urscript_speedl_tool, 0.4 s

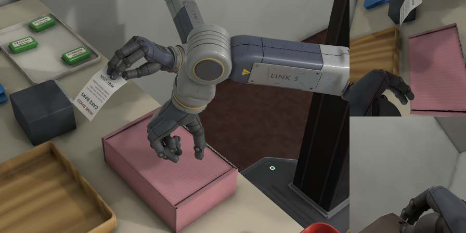R -127 675 884, -85 29 -44, -24 -96 -16, 0, tips 15 43 124, 24 54 125, 6 55 125, -10 42 56, -22 41 51. L 20 668 647, 32 94 -12, 88 -34 -34, 30, tips 15 -24 125, 23 -69 125, 6 -69 125, -10 -40 66, -22 -39 59. Base. Camera 846, 0 67 74, 100 0 0

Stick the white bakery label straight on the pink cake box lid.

speedl(in_tool([0.217, -0.037, -0.080, -0.07, 0.04, -0.03]), a=5) # right
rq_move(255) # right
set_thumb([0.000, 0.000, 0.000]) # right
set_index([0.000, 0.000, 0.000]) # right
set_middle([0.000, 0.000, 0.000]) # right
set_ring([0.000, 0.000, 0.000]) # right
set_little([0.000, 0.000, 0.000]) # right
speedl(in_tool([0.000, 0.000, 0.000, 0.00, 0.00, 0.00]), a=5) # left
rq_move(176) # left
set_thumb([0.000, 0.000, 0.000]) # left
set_index([0.000, 0.000, 0.000]) # left
set_middle([0.000, 0.000, 0.000]) # left
set_ring([0.000, 0.000, 0.000]) # left
set_little([0.000, 0.000, 0.000]) # left
set_base([0.000, 0.000, 0.000])
